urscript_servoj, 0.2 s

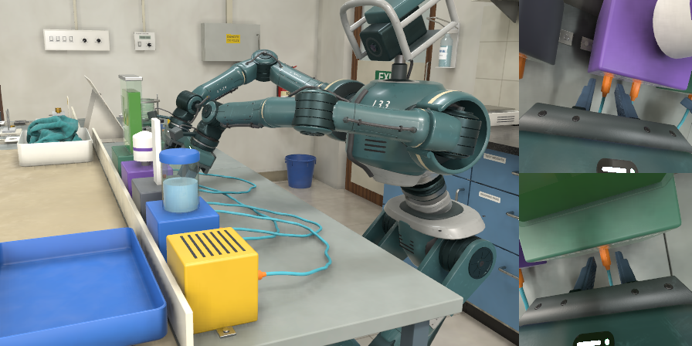R joints -46 127 29 92 -77 45 -152, 560 -394 52, 43 -1 -90, -1 -100 1, 35. L joints 100 -10 -102 61 -96 64 -101, 558 -157 53, 43 -18 -89, 0 -98 20, 35. Torso joints 248. Base. Camera 823 1032 393, -36 -90 -24, -93 37 1
servoj([-0.8015, 2.2084, 0.5066, 1.6118, -1.3507, 0.7861, -2.6575]) # right
rq_move(173) # right
servoj([1.7447, -0.1824, -1.7873, 1.0703, -1.6812, 1.1233, -1.7674]) # left
rq_move(173) # left
set_torso([0.248])
set_base([0.000, 0.000, 0.0000])

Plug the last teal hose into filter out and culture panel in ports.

servoj([-0.7513, 2.1900, 0.4955, 1.6434, -1.3554, 0.8148, -2.6516]) # right
servoj([1.7716, -0.1647, -1.7761, 1.1131, -1.6743, 1.1411, -1.7468]) # left
set_base([0.000, 0.000, 0.0001])
